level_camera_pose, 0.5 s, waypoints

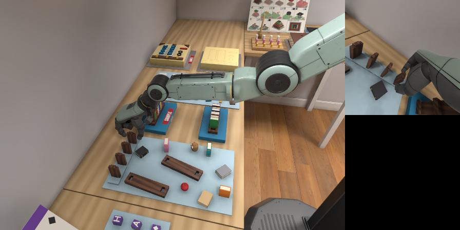R -184 631 610, -2 100 1, -97 -2 24, 27, tips 19 24 148, 20 88 150, 8 52 90, -13 49 80. Camera 690, -2 66 75, 100 3 0
R454658403498600501403498524027t500500500i500500500m500500500r500500500

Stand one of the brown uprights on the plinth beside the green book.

R454658403498600501403498524015t500508500i501491500
